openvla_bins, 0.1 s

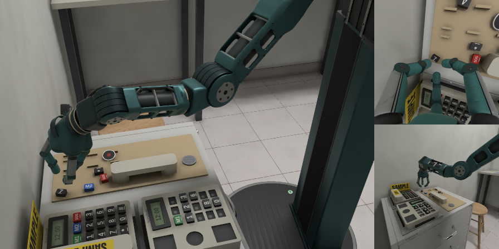R -292 113 905, -30 75 59, 95 31 7, 25, tips 0 -21 152, 18 10 152, -18 10 152. Base. Camera 696, 0 -81 -58

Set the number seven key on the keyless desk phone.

124 132 133 129 127 130 44 128 128 128 128 128 128 128 128 128 128 128 128
